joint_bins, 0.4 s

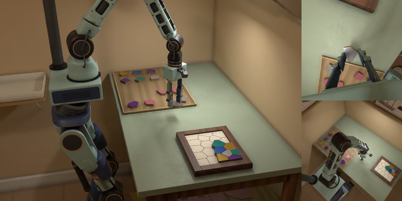R joints -5 34 -16 122 21 28 31, 429 -58 92, -1 1 -100, -85 -53 0, 46. Torso joints 412. Base. Camera 39 -1551 907, 16 87 -47, 98 -20 -3

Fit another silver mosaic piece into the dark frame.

162 157 116 71 136 160 133 76 128 128 128 128
